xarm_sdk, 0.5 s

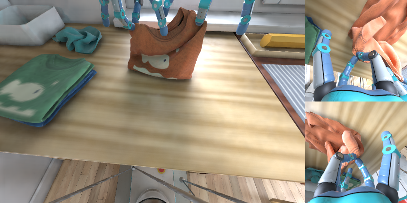R 402 -93 152, -1 5 -100, -91 41 3, 0, tips 0 -8 120, 76 0 122, 0 5 119, -75 0 122. L 427 46 130, -1 -5 -100, 91 -41 1, 0, tips 0 8 120, 75 0 122, 0 -2 118, -75 0 122. Base. Head 0 56. Camera 148 0 240, 56 0 -83, 0 -100 0
right.set_servo_cartesian([401.5, -93.3, 151.6, 178.4, 2.7, -114.3])
right.set_gripper_position(0)
right.move_thumb(0.0, -8.3, 120.1)
right.move_index(75.6, 0.0, 121.6)
right.move_middle(0.0, 5.0, 118.5)
right.move_ring(-75.1, 0.0, 122.3)
left.set_servo_cartesian([427.5, 45.8, 129.8, 179.6, 2.9, 65.7])
left.set_gripper_position(0)
left.move_thumb(0.0, 8.3, 120.4)
left.move_index(75.3, 0.0, 121.9)
left.move_middle(0.0, -2.2, 117.5)
left.move_ring(-75.1, 0.0, 121.8)
base.move(0.0, 0.0, 0.0)
head.move(0.1, 56.1)

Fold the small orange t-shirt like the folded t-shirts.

right.set_servo_cartesian([360.8, -88.7, 139.0, 177.4, 2.3, -114.1])
right.move_thumb(0.0, 15.4, 101.1)
right.move_index(75.7, 0.0, 121.5)
right.move_middle(0.0, -24.8, 89.6)
right.move_ring(-75.4, 0.0, 122.1)
left.set_servo_cartesian([389.5, 50.2, 120.9, 180.6, 3.3, 66.2])
left.move_thumb(0.0, -15.6, 100.3)
left.move_index(75.8, 0.0, 121.7)
left.move_middle(0.0, 25.8, 89.3)
left.move_ring(-74.9, 0.0, 122.3)
